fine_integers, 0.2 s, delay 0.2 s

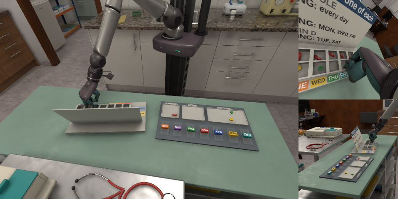R 658 -170 839, 0 0 -100, 100 -9 0, 0, tips 21 44 81, 17 48 124, 6 44 74, -10 40 66, -22 39 59. Base. Camera 988 385 1414, -61 -38 -69, -50 87 -4
65755,-17030,83920,23195,21162,73,0,2116,4397,8054,1717,4791,12449,588,4375,7402,-1009,3994,6604,-2204,3860,5938,0,0,0

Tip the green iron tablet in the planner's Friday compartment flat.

66184,-16441,84367,23202,21168,60,0,2109,4389,8069,1718,4689,12448,588,4373,7390,-1026,4001,6672,-2198,3861,5929,-9,13,0
